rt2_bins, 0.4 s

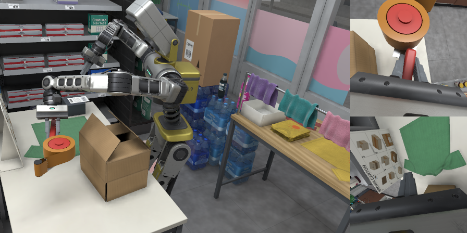R 409 -171 354, 52 9 -85, -84 -14 -53, 0. L 547 311 279, 3 63 -77, 100 -3 1, 22. Base. Camera 489 1409 956, -32 -83 -46, -95 30 12

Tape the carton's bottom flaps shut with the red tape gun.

0 128 128 128 128 128 128 254 115 115 183 128 127 135 255 128 128 128
